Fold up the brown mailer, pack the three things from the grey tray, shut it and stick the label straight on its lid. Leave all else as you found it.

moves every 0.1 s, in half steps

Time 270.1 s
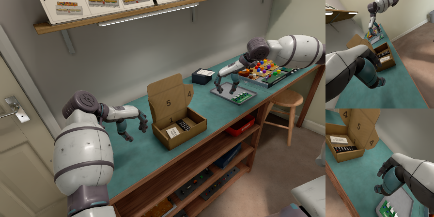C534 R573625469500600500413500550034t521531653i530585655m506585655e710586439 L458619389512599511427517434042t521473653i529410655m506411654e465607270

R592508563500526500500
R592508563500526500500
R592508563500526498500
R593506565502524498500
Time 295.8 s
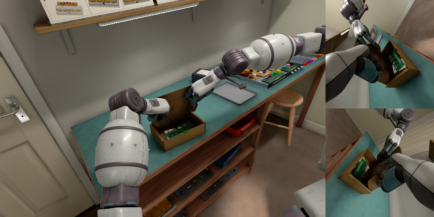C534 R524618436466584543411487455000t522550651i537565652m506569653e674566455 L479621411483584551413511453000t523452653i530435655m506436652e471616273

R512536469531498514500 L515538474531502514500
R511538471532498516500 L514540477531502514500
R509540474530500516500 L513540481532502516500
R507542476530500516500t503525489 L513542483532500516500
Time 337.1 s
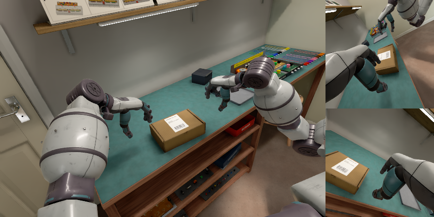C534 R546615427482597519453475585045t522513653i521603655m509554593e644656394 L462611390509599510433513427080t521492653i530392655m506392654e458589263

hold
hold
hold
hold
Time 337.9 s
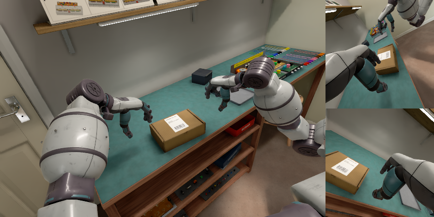C534 R546615427482597519453475585045t522513653i521603655m509554593e644656394 L462611390509599510433513427080t521492653i530392655m506392654e458589263

done
